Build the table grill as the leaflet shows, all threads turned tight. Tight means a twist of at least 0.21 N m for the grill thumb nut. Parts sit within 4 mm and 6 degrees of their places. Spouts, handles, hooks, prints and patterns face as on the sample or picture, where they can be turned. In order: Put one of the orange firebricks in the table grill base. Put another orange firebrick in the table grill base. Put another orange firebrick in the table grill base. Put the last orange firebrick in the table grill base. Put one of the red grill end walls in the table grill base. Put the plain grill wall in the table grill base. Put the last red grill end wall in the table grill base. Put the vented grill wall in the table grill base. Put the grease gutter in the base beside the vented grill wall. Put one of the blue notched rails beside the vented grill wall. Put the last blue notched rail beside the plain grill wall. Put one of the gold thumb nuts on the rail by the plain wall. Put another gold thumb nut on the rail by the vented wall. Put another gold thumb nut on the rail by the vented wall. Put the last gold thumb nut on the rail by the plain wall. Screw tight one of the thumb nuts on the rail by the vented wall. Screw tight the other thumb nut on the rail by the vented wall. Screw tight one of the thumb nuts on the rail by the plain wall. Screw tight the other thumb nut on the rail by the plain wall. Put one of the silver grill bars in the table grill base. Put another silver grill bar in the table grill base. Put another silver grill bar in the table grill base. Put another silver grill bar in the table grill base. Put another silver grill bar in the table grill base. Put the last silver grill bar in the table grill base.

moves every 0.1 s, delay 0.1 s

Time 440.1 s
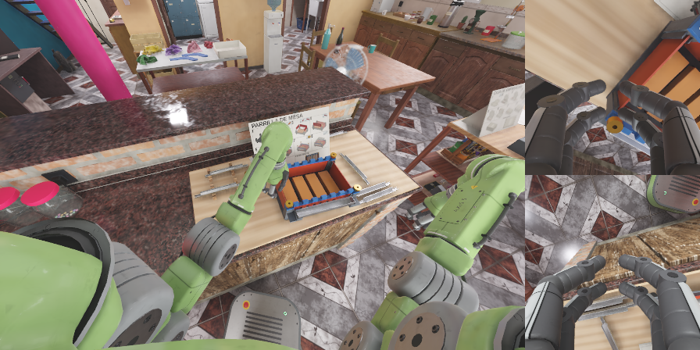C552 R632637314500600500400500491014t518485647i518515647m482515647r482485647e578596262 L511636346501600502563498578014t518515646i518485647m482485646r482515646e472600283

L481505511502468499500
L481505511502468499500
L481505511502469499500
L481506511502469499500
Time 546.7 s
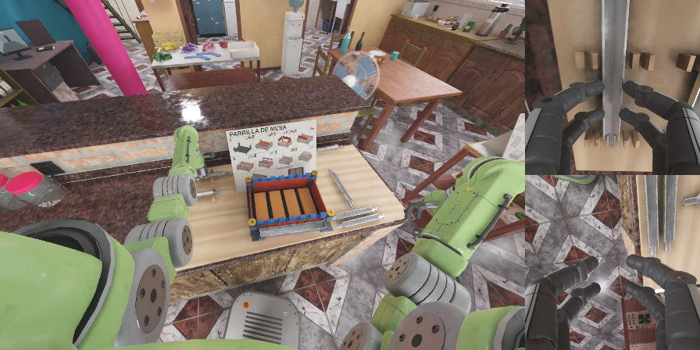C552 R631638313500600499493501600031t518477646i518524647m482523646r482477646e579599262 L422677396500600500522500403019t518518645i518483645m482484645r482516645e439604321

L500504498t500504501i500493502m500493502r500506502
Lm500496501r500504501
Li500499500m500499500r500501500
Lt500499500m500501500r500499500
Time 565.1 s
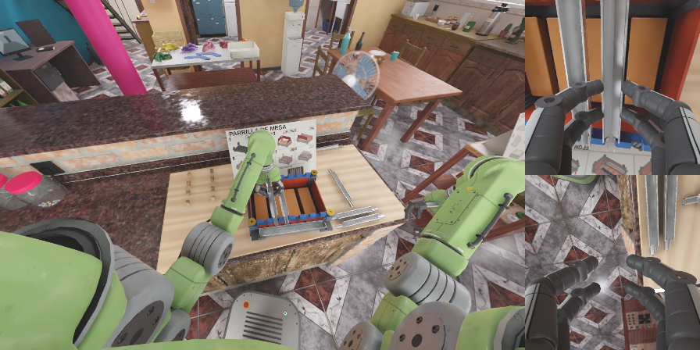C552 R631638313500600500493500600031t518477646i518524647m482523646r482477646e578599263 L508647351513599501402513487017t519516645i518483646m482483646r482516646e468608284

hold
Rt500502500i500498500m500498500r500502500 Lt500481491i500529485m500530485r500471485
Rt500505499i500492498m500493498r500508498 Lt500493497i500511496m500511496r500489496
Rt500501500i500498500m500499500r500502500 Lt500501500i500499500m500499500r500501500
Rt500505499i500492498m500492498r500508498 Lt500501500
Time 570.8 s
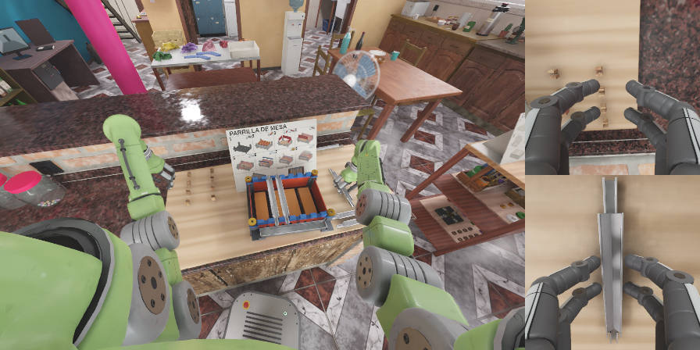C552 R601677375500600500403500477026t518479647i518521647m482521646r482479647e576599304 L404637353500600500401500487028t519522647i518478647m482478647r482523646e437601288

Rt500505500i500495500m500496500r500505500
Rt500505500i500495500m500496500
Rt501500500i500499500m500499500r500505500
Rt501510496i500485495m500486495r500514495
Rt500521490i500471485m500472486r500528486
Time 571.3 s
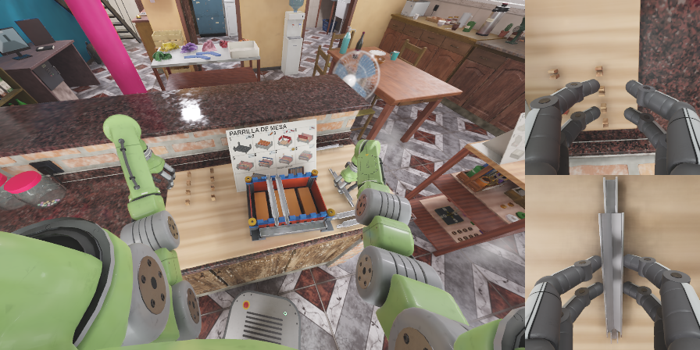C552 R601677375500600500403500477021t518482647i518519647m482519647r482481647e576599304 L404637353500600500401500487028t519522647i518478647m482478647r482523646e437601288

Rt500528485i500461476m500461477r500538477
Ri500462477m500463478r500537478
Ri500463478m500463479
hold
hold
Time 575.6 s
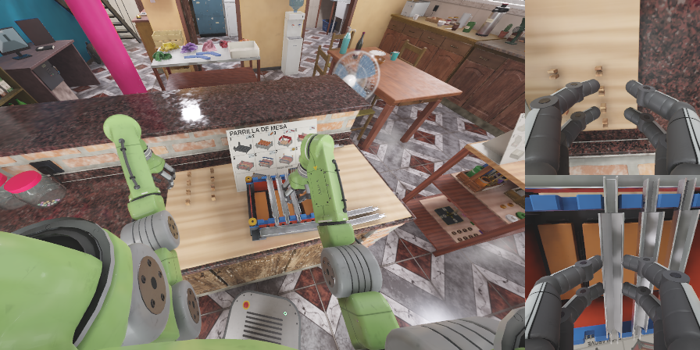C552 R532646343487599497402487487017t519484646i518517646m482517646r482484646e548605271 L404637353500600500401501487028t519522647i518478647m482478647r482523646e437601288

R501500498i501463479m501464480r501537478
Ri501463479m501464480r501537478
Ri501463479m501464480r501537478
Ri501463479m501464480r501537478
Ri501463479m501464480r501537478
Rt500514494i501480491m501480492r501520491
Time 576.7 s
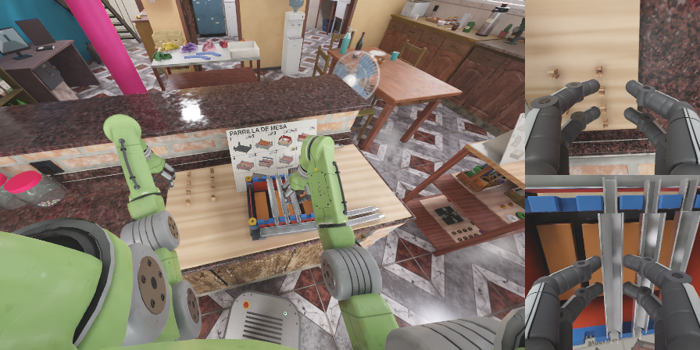C552 R532646343487599498402486487022t518481646i518519647m482519646r482481647e548607270 L404637353500600500401500487028t519522647i518478647m482478647r482523646e437601288

Rm500501499
Rm500501499
R501495499
R502488499m500499500
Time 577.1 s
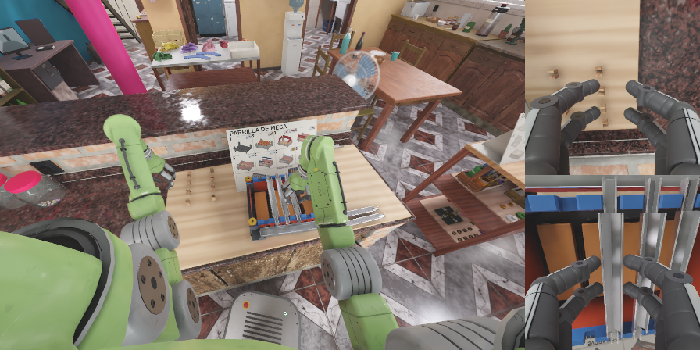C552 R532647343487599498402486487025t518479646i518520647m482520646r482480647e548607271 L404637353500600500401500487028t519522647i518478647m482478647r482523646e437601288

R505482499m500499500
R507479499500498500500i500501500m500500501r500498500
R516479503500492499500t500499500m500501501
R530482507500483498500i500501500m500502501e508479511
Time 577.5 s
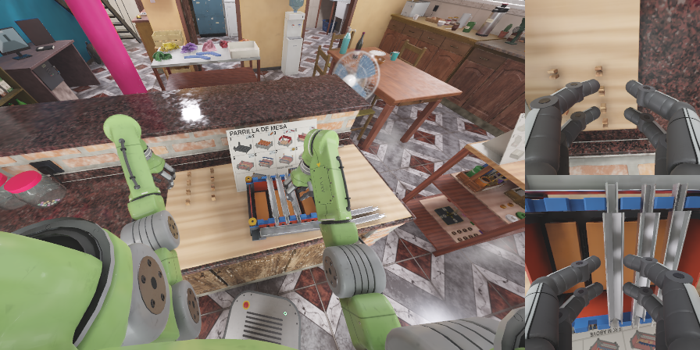C552 R533641344487599499402487487025t518479646i518520647m482520645r482480647e549602271 L404637353500600500401501487028t519522647i518478647m482478647r482523646e437601288

R541489509500475498500i500501500e511482515
R547497510500471498500
R549506508500470498500
R548513504499470499500
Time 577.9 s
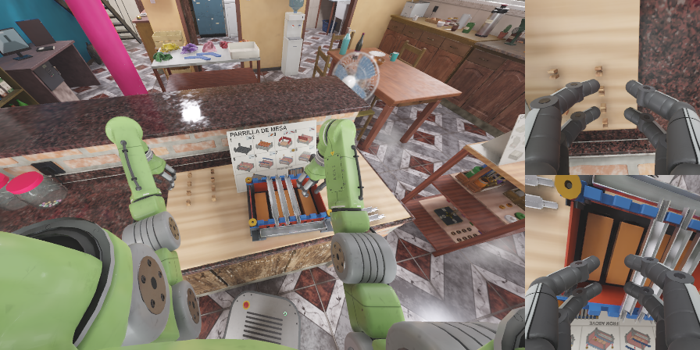C552 R548637347490599495411489456027t518478646i518522647m482522647r482478647e553596276 L404639353501600500401501487028t519522647i518478647m482478647r482523646e437602288

R546518500499470499500
R544521498499470499500e514506507
R543524496499469499500e514511506
R543526495499469500500e514510505
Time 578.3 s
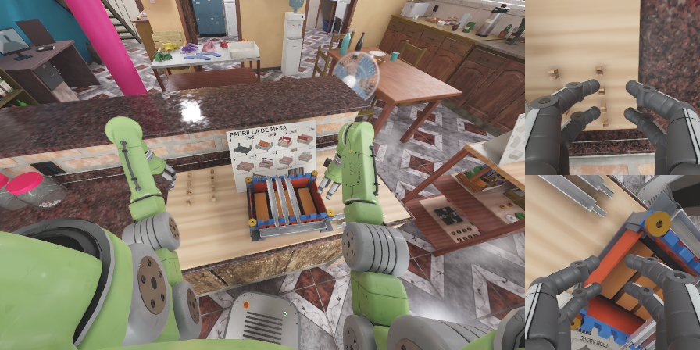C552 R565643349494599490433488426027t518478646i518522647m482522647r482478647e559595279 L404639353500600500401500487028t519522647i518478647m482478647r482523646e437602288

R543528494498470500500e514506505
R543529493497470501500
R542530493497470501500
R542531493497470501500
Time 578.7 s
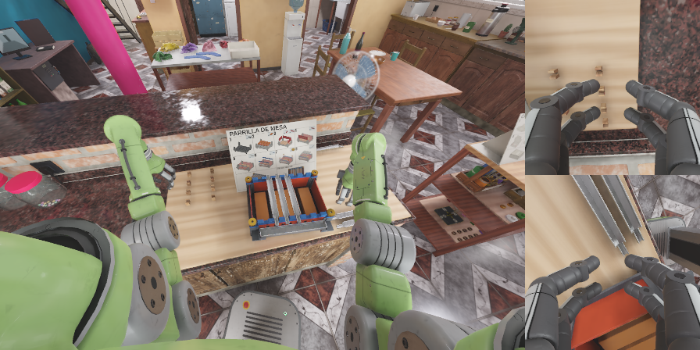C552 R586655346499599484476484404027t518478646i518522647m482522647r482478647e565596282 L404637353500600500401500487028t519522647i518478647m482478647r482523646e437601288

R539530494498473501500
R533527494498478501500
R523521495498484501500
R513512497499491500500
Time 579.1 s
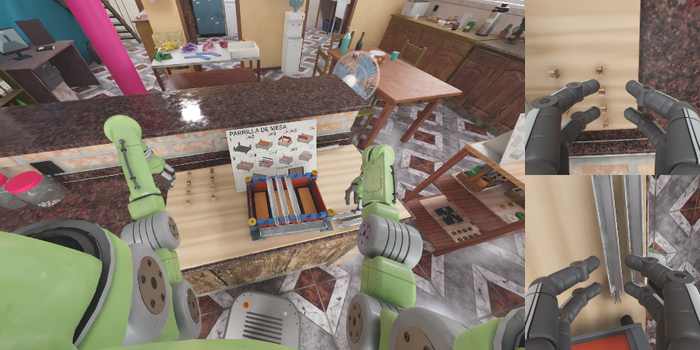C552 R602668344503598480515480403027t518478646i518522647m482522647r482478647e571599285 L404637353500600500401500487028t519522647i518478647m482478647r482523646e437601288

R505504499
R501501499
R500499499501500500500
hold
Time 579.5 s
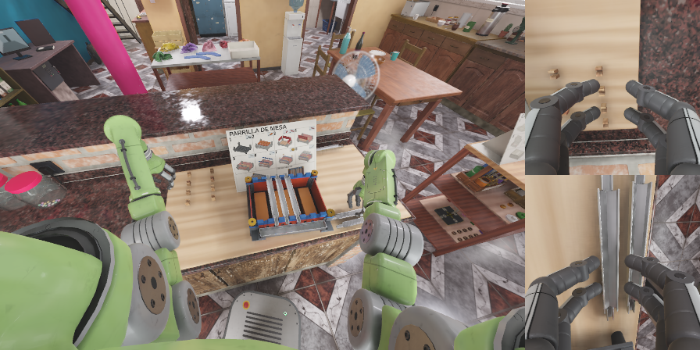C552 R606671344505598479522479405027t518478646i518522647m482522647r482478647e573600286 L404637353500600500401500487028t519522647i518478647m482478647r482523646e437601288

hold
R502506499t501502500i500497499m500497499r500503499
R503513499500501499500t501506498i500490497m500490497r500510497
R502516499t500502499i500496499m500496499r500504499
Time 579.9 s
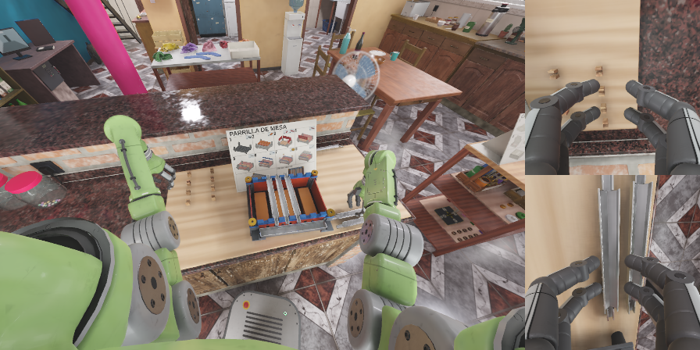C552 R606671344504598480523479405027t518478646i518522647m482522647r482478647e573600286 L404637353500600500401500487028t519522647i518478647m482478647r482523646e437601288

R501514499t500499501i500502501m500502501r500498501
R500509499r500495502
hold
hold
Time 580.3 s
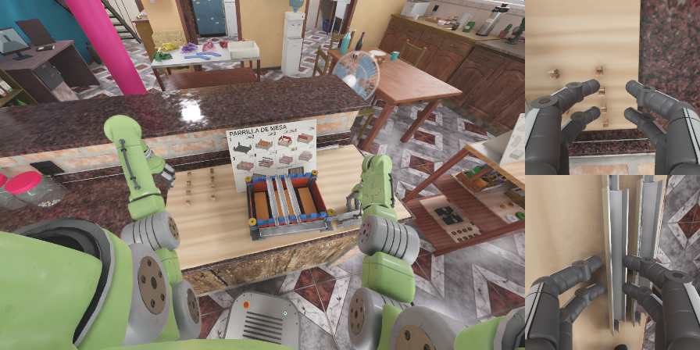C552 R607677344505598479522479405024t518480647i518520646m482520646r482481646e573603286 L404637353500600500401500487028t519522647i518478647m482478647r482523646e437601288

hold
R500499498
hold
Re501516500
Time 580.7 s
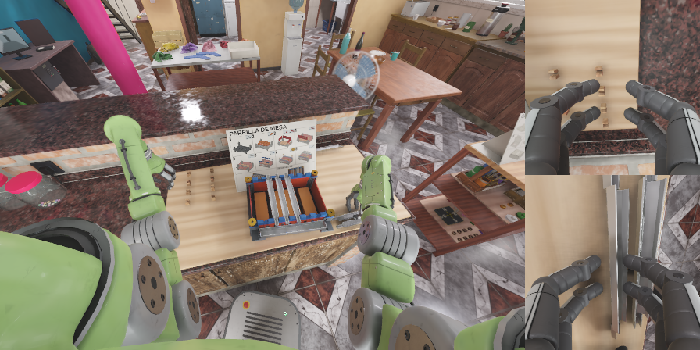C552 R606678344505598480522479405024t519480647i518520647m482521647r482480647e573603286 L404637353500600500401500487028t519522647i518478647m482478647r482523646e437601288

R500499499t500498500i500502500m500502500r500498500
R500498501
R499497504m500501500
R499497505e501503506 Le500499501
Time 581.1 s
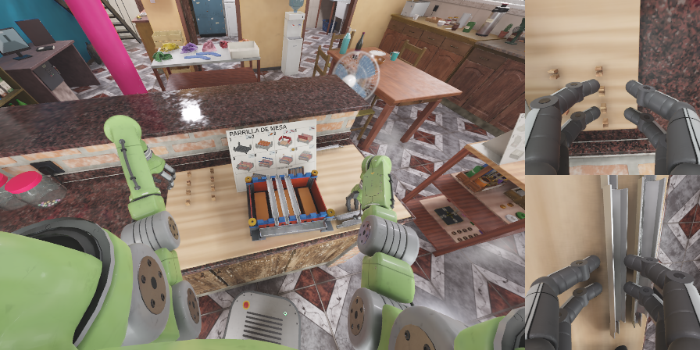C552 R606677344505598480522479405027t519478647i518522647m482522647r482479647e573603286 L404637353500600500401500487028t519522647i518478647m482478647r482523646e437601288

R499498504e501505505 Le500498501
R499497504
R498496504
R499495501
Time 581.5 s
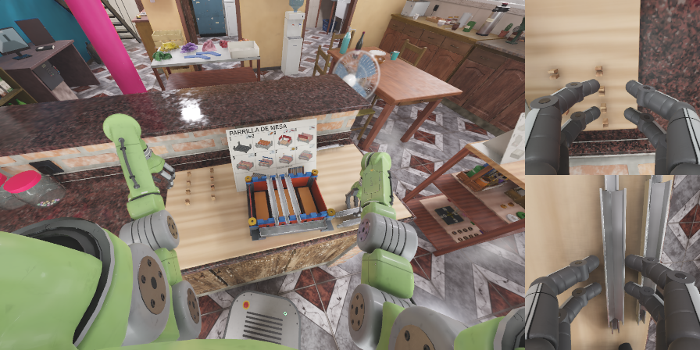C552 R606676346505598480522479405028t519478647i518522647m482522647r482478647e573603288 L404637353500600500401500487028t519522647i518478647m482478647r482523646e437600288

R500493498
R501491495
R501490493
R501491492
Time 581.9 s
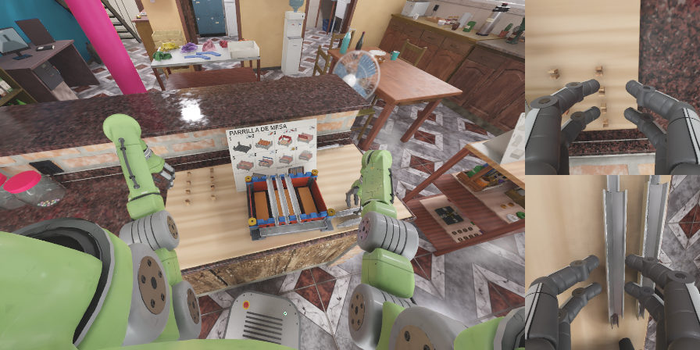C552 R606674347505598480522479405028t519478647i518522647m482522647r482478647e573602288 L404637353500600500401500487028t519522647i518478647m482478647r482523646e437600288

R501492492500500501500
R501495495
hold
hold
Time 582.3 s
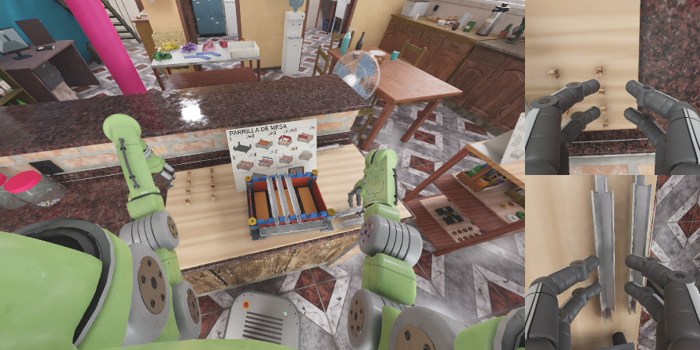C552 R606670344504598480522480405028t519478647i518522647m482522647r482478647e573601286 L404637353500600500401500487028t519522647i518478647m482478647r482523646e437600288

R500499499
hold
R500503499
R500509501
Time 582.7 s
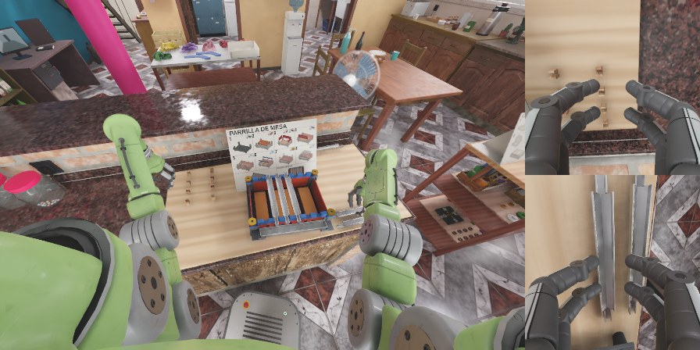C552 R606670344504598480522479405028t519478647i518522647m482522647r482478647e573601286 L404637353500600500401500487028t519522647i518478647m482478647r482523646e437600288

R500513502
R500515501
R500512500
hold
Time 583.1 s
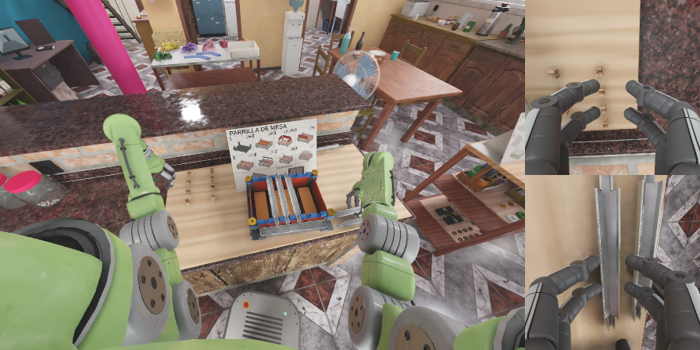C552 R606675345504598479522479405028t519478647i518522647m482522647r482478647e573603287 L404637353500600500401500487028t519522647i518478647m482478647r482523646e437600288

hold
hold
Rt500506500i500495500m500495500r500505500
hold
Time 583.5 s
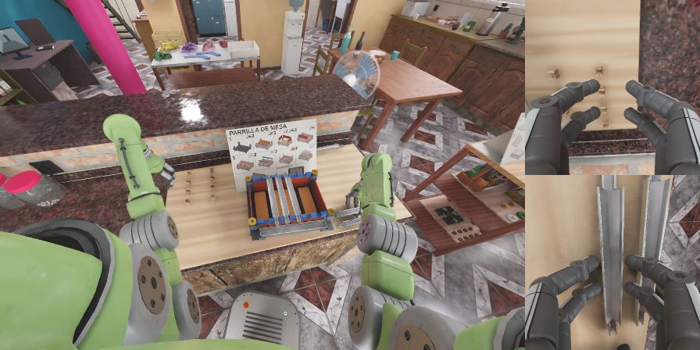C552 R606676345504598480522479405028t519478647i518522647m482522647r482478647e573604287 L404637353500600500401500487028t519522647i518478647m482478647r482523646e437600288

Rt500506500i500495500m500495500r500505500
Rt500502499i500499499m500498499r500502499
Rt500512495i500484494m500484494r500516494
Rt500522490i500469485m500470485r500530485
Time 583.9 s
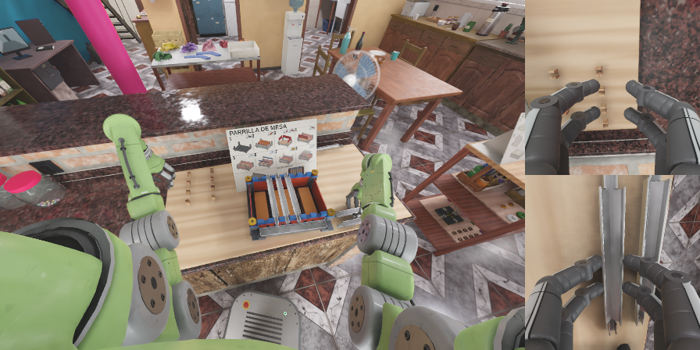C552 R606676345504598480522479405022t519482647i518520647m482519647r482481647e573604287 L404637353500600500401500487028t519522647i518478647m482478647r482523646e437600288

Rt500528485i500461477m500461477r500538477
Ri500462478m500462478r500537478
Rt500524487r500533481
Rt500521489i500462477m500462477r500529484
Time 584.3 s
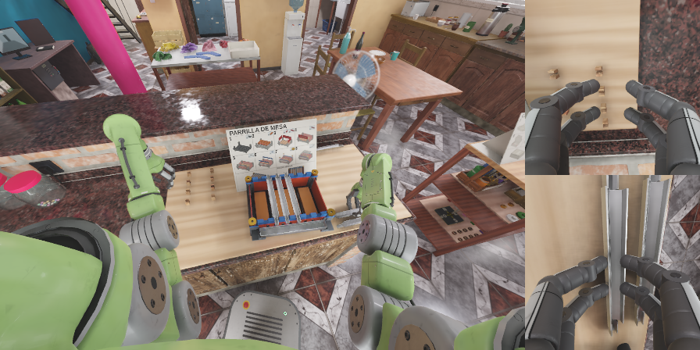C552 R606676345504598480522479405012t519489644i518517646m482517646r482489643e574604287 L404637353500600500401500487028t519522647i518478647m482478647r482523646e437600288

Rr500529484
hold
hold
R500492500
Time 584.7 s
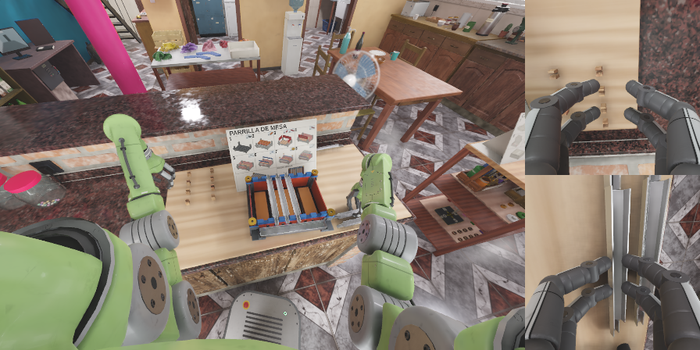C552 R606676345504598480522479405010t519492642i518519647m482518647r482492642e574604287 L404637353500600500401500487028t519522647i518478647m482478647r482523646e437600288

R499481502500501500500
R498466503501508499500
R496455501502515498500
R491448499503522498500
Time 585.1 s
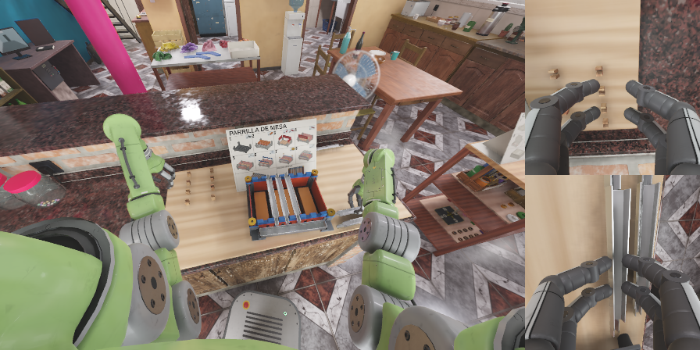C552 R606669346504598480518479404010t519492642i518519647m482518647r482492642e573600287 L404637353500600500401500487028t519522647i518478647m482478647r482523646e437600288

R485445499503527498500
R475450500503530498500
R467456501503531498500
R459466501502532499500
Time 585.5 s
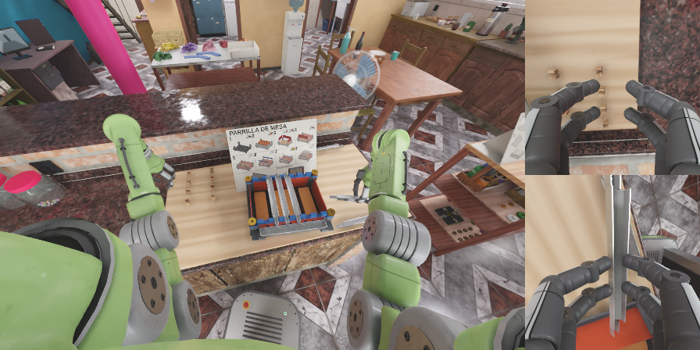C552 R599648347501599484482485403010t519492642i518519647m482518647r482492642e571593285 L404637353500600500401500487028t519522647i518478647m482478647r482523646e437600288

R453474502502532500500
R449483502501532500500
R447488501501532500500
R447493501501532501500
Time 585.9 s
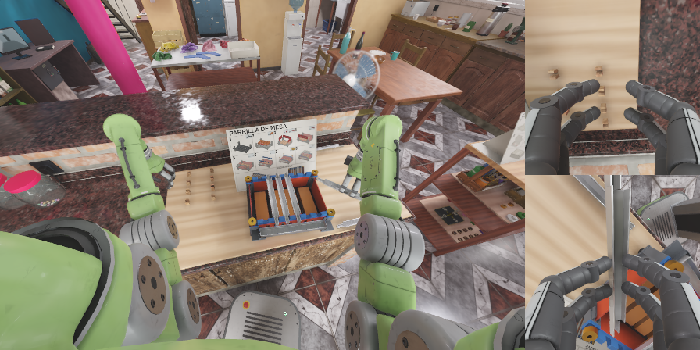C552 R581637348496599489440488421010t519492642i518519647m482518647r482492642e564591282 L404637353500600500401500487028t519522647i518478647m482478647r482523646e437600288

R446496500501532501500
R445500500500532501500
R447503501500531502500
R453508501500527502500
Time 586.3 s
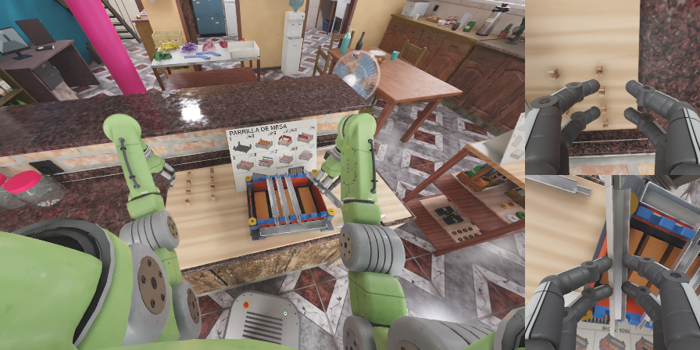C552 R558635349492599493411489456010t519492642i518519647m482518647r482492642e556596279 L404637353500600500401500487028t519522647i518478647m482478647r482523646e437600288

R462510500500522502500e488513498
R476509499500514502500
R489505499500507501500
R497502499
